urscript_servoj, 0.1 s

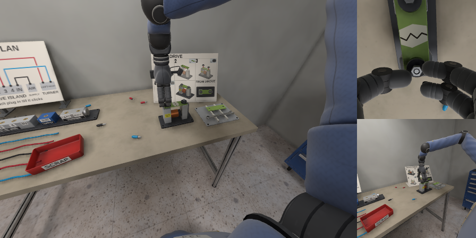R joints 137 27 -117 118 -67 35 3, 630 -80 122, 0 1 -100, -99 10 0, 12, tips 0 -18 159, 15 16 160, -15 16 160. Torso joints 457. Base. Head -14 40. Camera 137 -25 432, 74 -18 -65, -24 -97 0
servoj([2.3949, 0.4782, -2.0447, 2.0599, -1.1746, 0.6041, 0.0592])
rq_move(235)
set_thumb([0.000, -0.018, 0.159])
set_index([0.015, 0.016, 0.160])
set_middle([-0.015, 0.016, 0.160])
set_torso([0.457])
set_base([0.000, 0.000, 0.0000])
set_head([-0.2460, 0.6966])

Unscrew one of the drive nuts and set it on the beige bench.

servoj([2.3923, 0.4768, -2.0467, 2.0563, -1.1758, 0.5997, 0.4639])
rq_move(236)
set_thumb([0.000, -0.019, 0.159])
set_index([0.015, 0.016, 0.161])
set_torso([0.458])
set_base([0.000, 0.000, 0.0001])
